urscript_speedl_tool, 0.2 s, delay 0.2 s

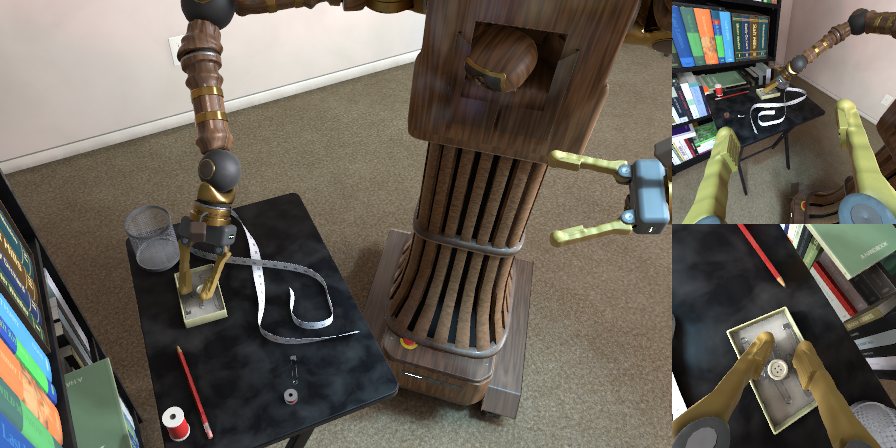R -239 769 583, -22 76 -62, -94 0 33, 23. L 297 499 529, -95 23 22, 12 -39 91, 100. Camera 1020, 0 72 69, 100 -1 0

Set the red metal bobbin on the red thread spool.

speedl(in_tool([0.041, -0.024, -0.028, 0.00, 0.00, 0.00]), a=5) # right
rq_move(197) # right
speedl(in_tool([0.000, 0.000, 0.000, 0.00, 0.00, 0.00]), a=5) # left
rq_move(0) # left
